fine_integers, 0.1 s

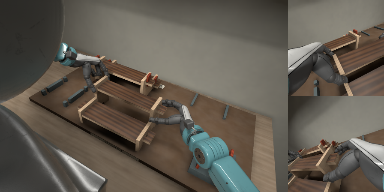R 494 -78 103, 1 95 -31, 100 -1 0, 82, tips 15 -2 124, 21 94 126, 4 96 125. L 487 169 123, 0 -47 -88, -100 0 1, 46, tips 15 -4 124, 16 -84 125, 7 -45 62. Camera 67 -211 547, 69 32 -65, 48 -87 8
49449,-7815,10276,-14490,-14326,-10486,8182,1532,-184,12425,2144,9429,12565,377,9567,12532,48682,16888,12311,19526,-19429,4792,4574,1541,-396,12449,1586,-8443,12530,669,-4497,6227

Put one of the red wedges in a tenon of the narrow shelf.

49490,-10109,10874,-14490,-14493,-10406,7524,1530,-587,12431,2144,8352,12567,377,8382,12531,48663,16972,11730,19565,-19404,4675,3092,1501,-3395,12147,1795,-5611,12025,672,-4499,6217
